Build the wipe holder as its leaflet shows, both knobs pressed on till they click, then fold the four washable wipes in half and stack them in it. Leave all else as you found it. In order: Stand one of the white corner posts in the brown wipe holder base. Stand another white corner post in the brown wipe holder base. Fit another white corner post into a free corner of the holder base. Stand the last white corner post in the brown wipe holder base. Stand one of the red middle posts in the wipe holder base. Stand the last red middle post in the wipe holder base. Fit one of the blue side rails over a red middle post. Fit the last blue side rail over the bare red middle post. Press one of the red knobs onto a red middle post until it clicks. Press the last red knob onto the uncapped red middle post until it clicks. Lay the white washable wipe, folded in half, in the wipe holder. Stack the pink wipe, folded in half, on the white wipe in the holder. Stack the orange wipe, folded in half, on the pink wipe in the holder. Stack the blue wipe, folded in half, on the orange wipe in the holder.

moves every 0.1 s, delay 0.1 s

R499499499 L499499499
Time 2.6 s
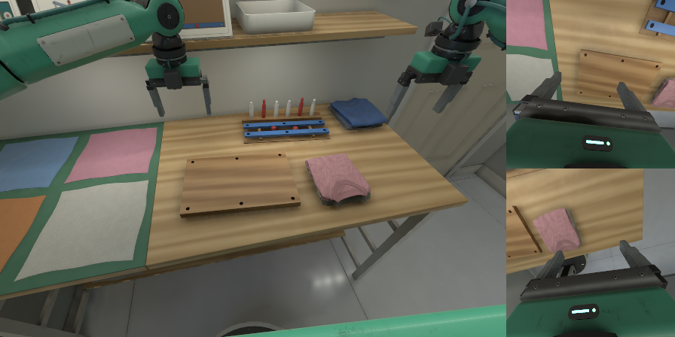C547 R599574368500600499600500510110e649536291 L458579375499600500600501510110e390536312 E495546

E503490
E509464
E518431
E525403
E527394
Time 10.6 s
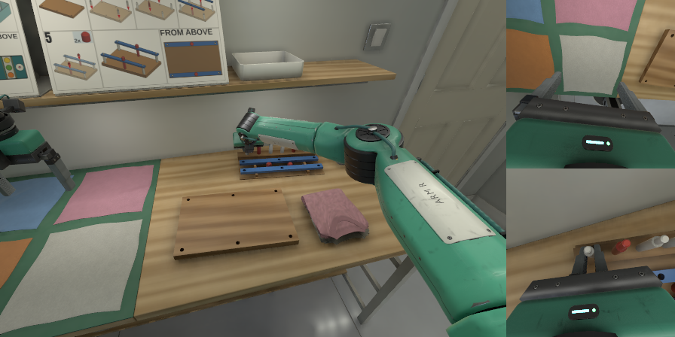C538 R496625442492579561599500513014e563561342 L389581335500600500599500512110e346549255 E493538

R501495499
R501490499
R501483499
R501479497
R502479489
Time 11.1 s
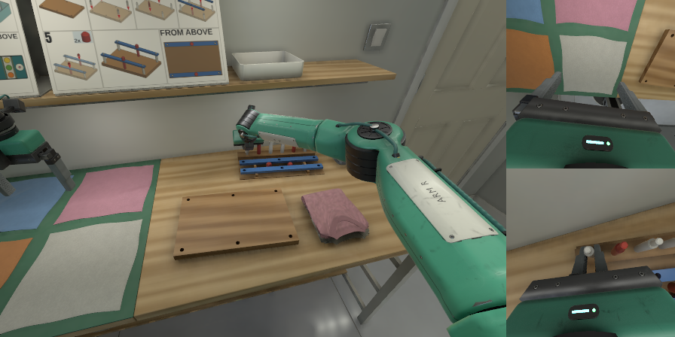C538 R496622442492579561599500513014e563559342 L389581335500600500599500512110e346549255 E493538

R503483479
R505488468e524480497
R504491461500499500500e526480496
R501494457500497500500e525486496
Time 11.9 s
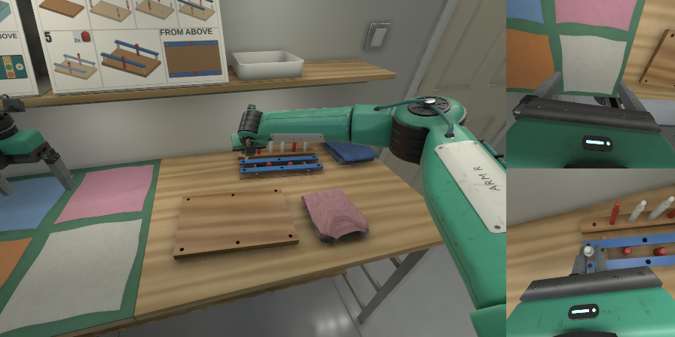C538 R495613417488579561598500520014e581546340 L389581335500600500599500512110e346549255 E493538

R482499454500485500500
R480499453500484500500
R478499453500483500500
R476499453500482500500
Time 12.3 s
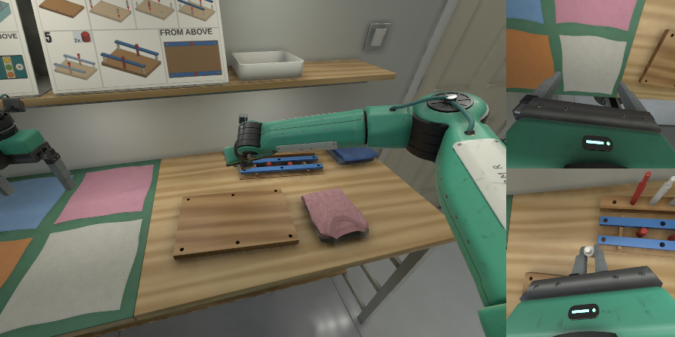C538 R488613398476579557592500539014e586544338 L389581335500600500599500512110e346549255 E493538

R475499453499481500500
R474499453499481500500e496495500
R474499453500481500500
R474500452500481500500
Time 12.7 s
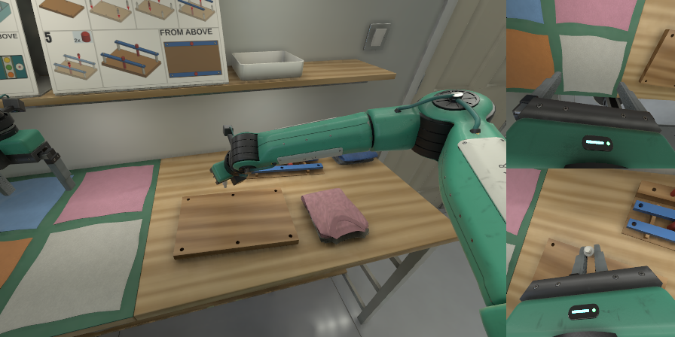C538 R477613379462579549579500562014e586543338 L389581335500600500599500512110e346549255 E493538

R475500452500482500500
R475500452500483500500
R477500453500484500500
R479500453499486500500
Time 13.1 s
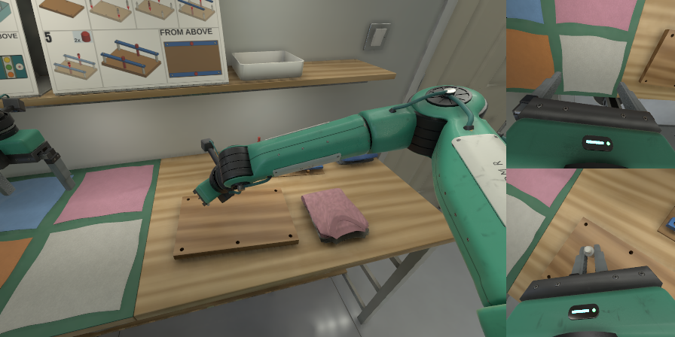C538 R467613360451579538560499580014e583542339 L389581335500600500599500512110e346549255 E493538

R481500453499488500500
R483504454500490500500e481501503
R485508458500491500500e480503503
R489510466500493500500
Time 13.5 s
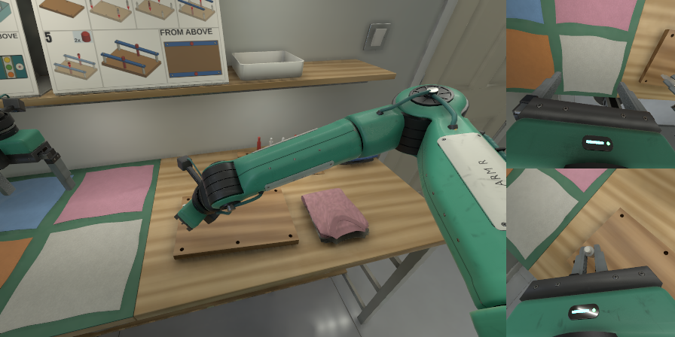C538 R458614340445579528545500589014e576542340 L389581335500600500599500512110e346549255 E493538

R493508476500496501500 L501499499
R497504487
R500501495
hold
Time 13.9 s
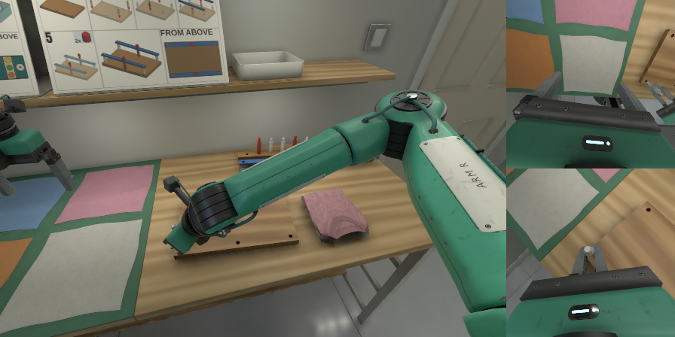C538 R455617330443579524539500592014e571545341 L389581335500600500599500512110e346549255 E493538

hold
hold
R501501500
R501504500500499499500
R501505500
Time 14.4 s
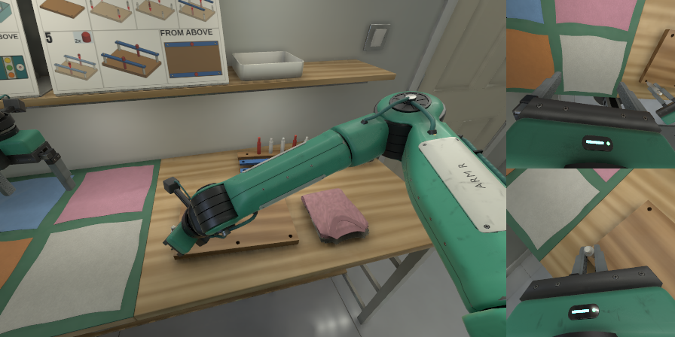C538 R455618330443579524539500592014e571545341 L389581335500600500599500512110e346549255 E493538

R501505500
R501505499
R501505499
R501505499
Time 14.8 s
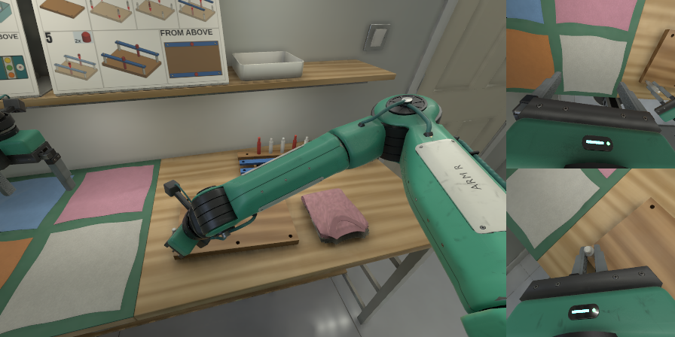C538 R455621330444579524538500592014e570546341 L389581335500600500599500512110e346549255 E493538

R501506499
R501499499
hold
hold
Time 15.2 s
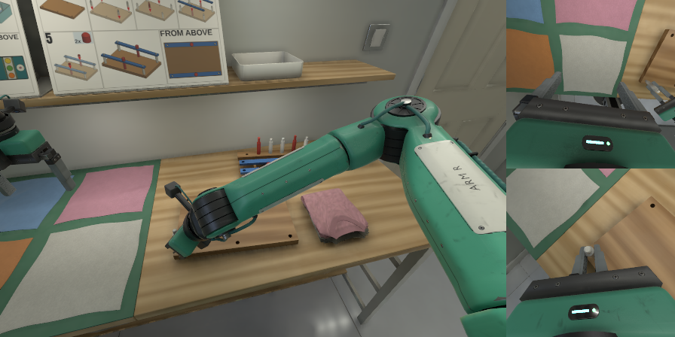C538 R455621330444579524538500592014e570547341 L389581335500600500599500512110e346549256 E493538

hold
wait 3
R500500500
R500502500
R500503500
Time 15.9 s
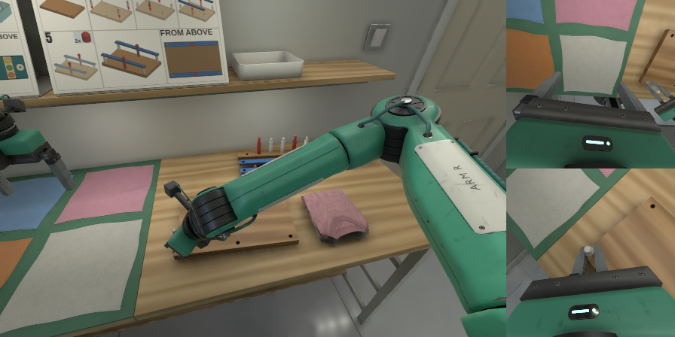C538 R455621330444579523538500592014e570547341 L389581335500600500599500512110e346549255 E493538

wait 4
R500502500
R501502500
R501502499
R500502499
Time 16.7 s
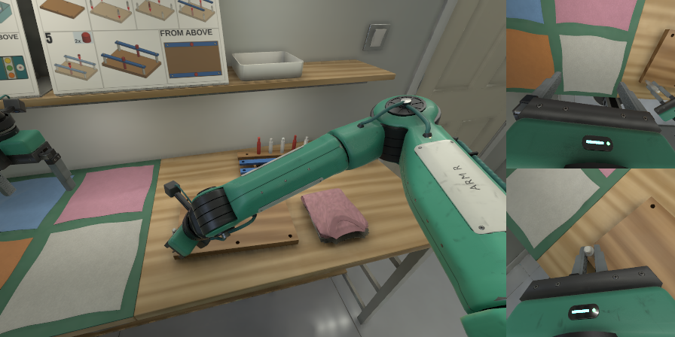C538 R455621330444579524538500592014e570547341 L389581335500600500599500512110e346549256 E493538

R499502498
hold
R499503499
R498502500
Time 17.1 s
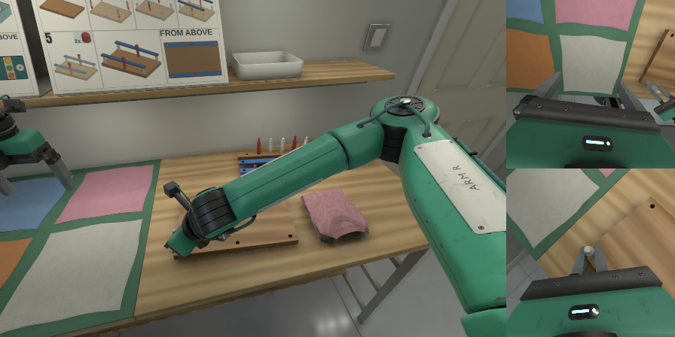C538 R454621330444579524538499592014e570547341 L389581335500600500599500512110e346549256 E493538

hold
hold
R499502501
hold
R500502501
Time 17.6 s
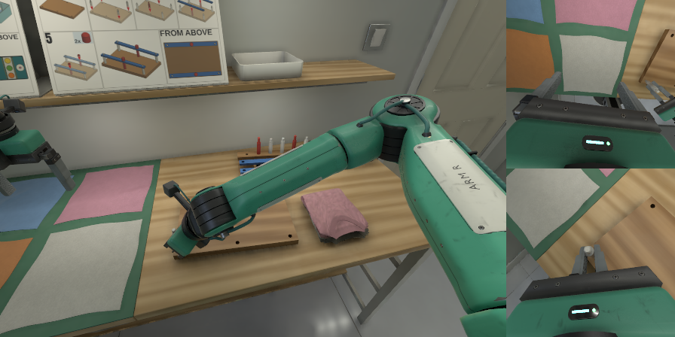C538 R454621330444580523538500592014e569547341 L389581335500600500599500512110e346549256 E493538

hold
R501502501
hold
R502503500
R502502499
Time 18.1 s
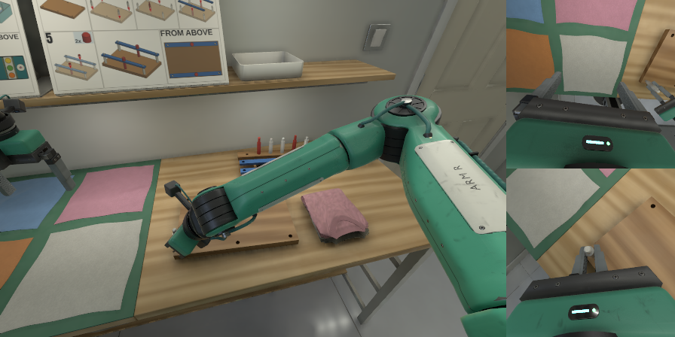C538 R455621330444579523538500592014e570547341 L389581336500600500599500512110e346549256 E493538

hold
R501502499
R501501499
R501501499
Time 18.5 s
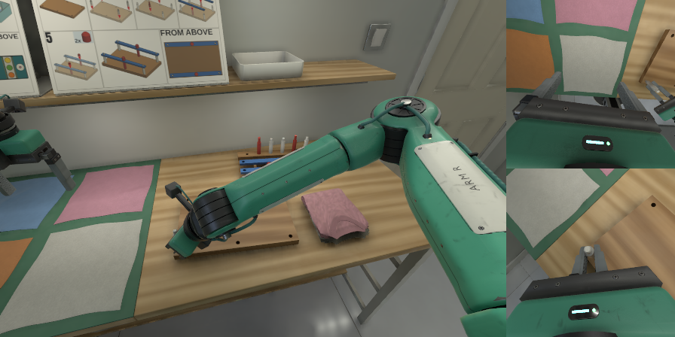C538 R455622330444579523538500592014e571548341 L389581335500600500599500512110e346549255 E493538

R501502500
R501503500
R501504500
R501505499
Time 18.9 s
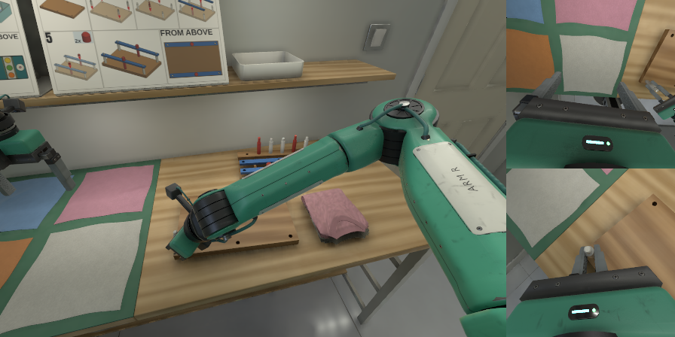C538 R455623330444579523538500592014e570548341 L389581335500600500599500512110e346549256 E493538

R501506499
R501506499
R501508499499500500500
R501509499
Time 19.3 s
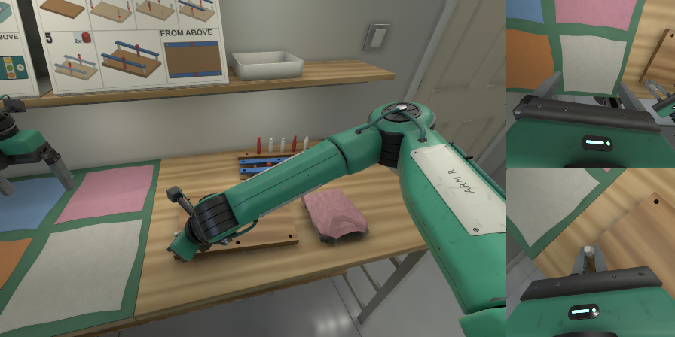C538 R455624330443579524538500592014e570550342 L389581335500600500599500512110e346549256 E493538

hold
R501509499500500499500
R501509499500500500500
R501508500
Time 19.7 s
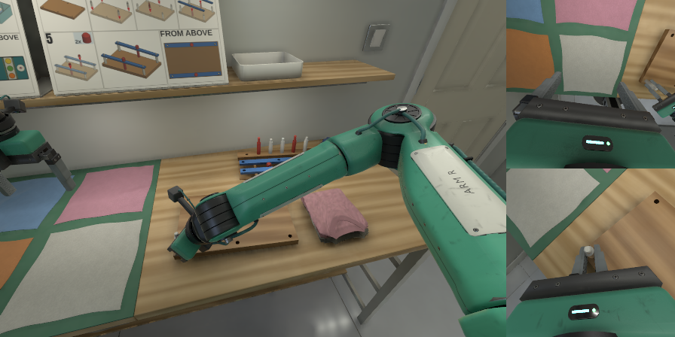C538 R455624331442578524538500592014e571551342 L389581336500600500599500513110e346549256 E493538

R500508500499501500500
R501500500500500500500
hold
L501499499
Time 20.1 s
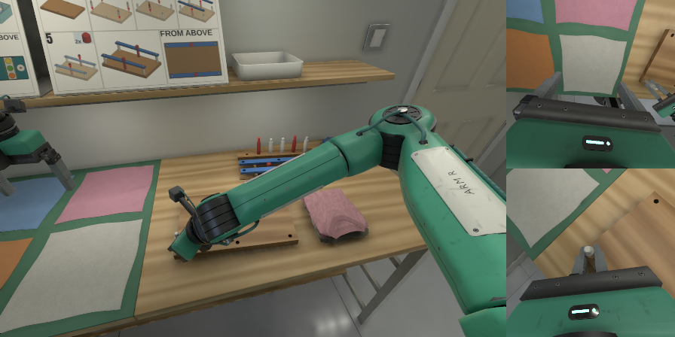C538 R455624330442578524538501592014e571551342 L389581336500600500599500512110e346549256 E493538

hold
hold
R500500500500500500520
hold
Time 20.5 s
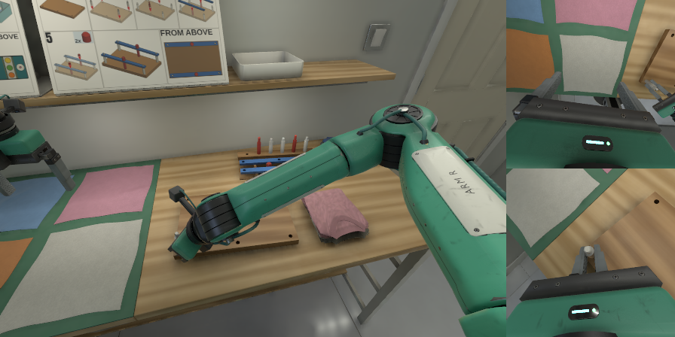C538 R455624330442578523538501592014e572551342 L389581335500600500599500512110e346549256 E493538

R501499499
hold
hold
hold
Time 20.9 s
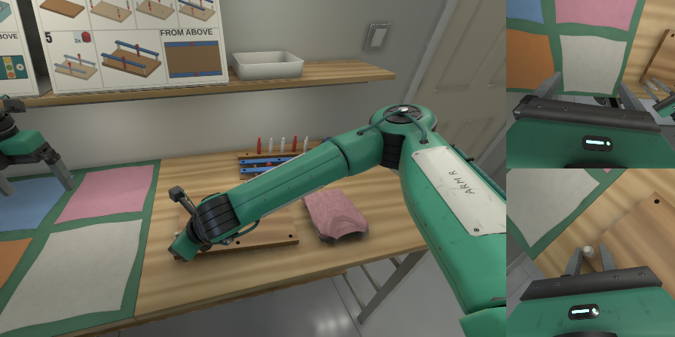C538 R455624330442578523538501592034e572551341 L389581335500600500599500512110e346549255 E493538

R502498498
R510494494501500500500
R519488489501500499500
R529485490501501499500
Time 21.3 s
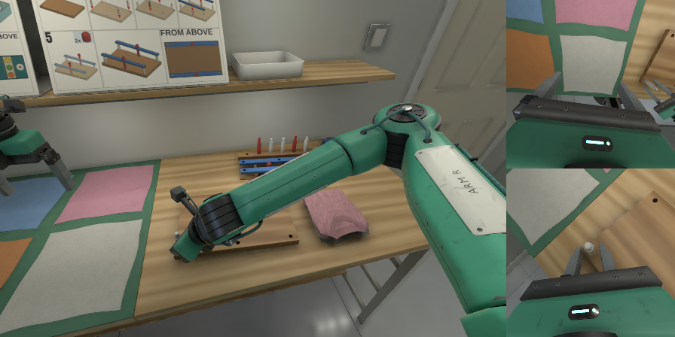C538 R458623329442578524538500592034e573550341 L389581335500600500599500512110e346549255 E493538

R536485495500502499500
R538488506500504500500
R536491516500506500500
R534493526500508500500
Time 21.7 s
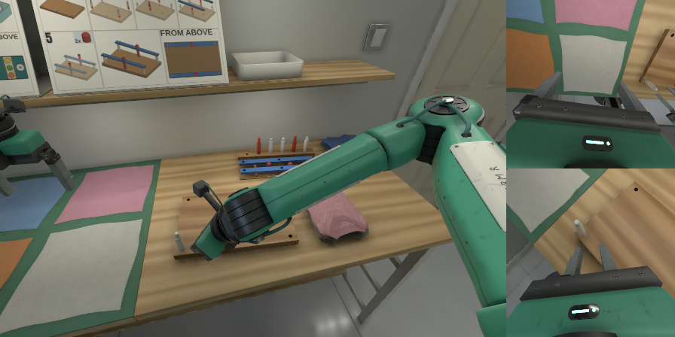C538 R471617329444578527542499591034e585546339 L389581335500600500599500512110e346549255 E493538

R533494532500509500500e532491488
R533494538500511500500e531493488
R533493543500513500500e528495488
R533495546500514500500
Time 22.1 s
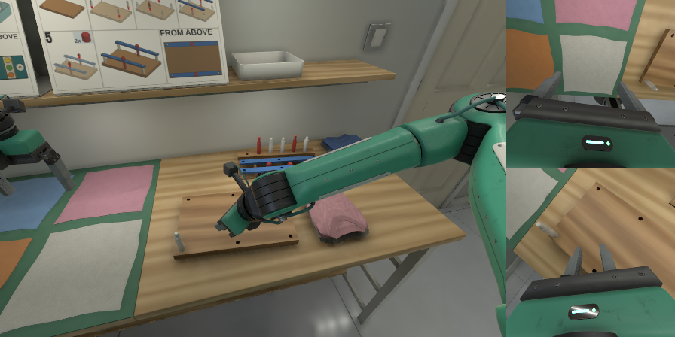C538 R485615343448578534554500584034e600543334 L389581335500600500599500512110e346549255 E493538

R533495548500515500500
R532496548500515500500
R532497547500514500500
R533498545500513500500
